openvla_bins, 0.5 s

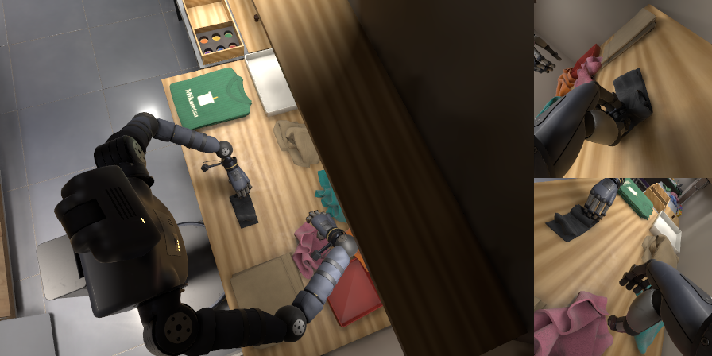R 187 200 1239, -7 31 95, -46 -85 25, 55, tips 15 12 124, 21 81 125, 4 82 125, -12 82 122, -28 84 109. L -126 66 1396, 5 50 87, -51 -73 45, 0, tips 17 -46 120, 19 -62 125, 4 -60 124, -12 -58 122, -28 -60 109. Base. Camera 2136, 7 -31 -95

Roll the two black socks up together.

128 128 128 128 128 128 147 128 128 128 128 128 128 128 128 128 128 128 128 128 128 128 129 128 128 128 128 128 0 128 126 127 128 131 127 128 130 128 128 130 128 128 130 128 128 128 128
